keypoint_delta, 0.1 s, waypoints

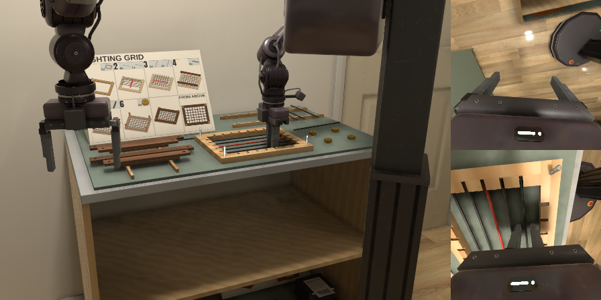R 142 436 1325, 0 100 0, 38 0 -92, 19. L -268 302 808, 0 100 0, 99 0 12, 110. Base. Camera 463, 0 32 95, 100 0 0

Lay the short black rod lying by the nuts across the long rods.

R501463502500500499500500499 L501500500498501501498499500 B500500500
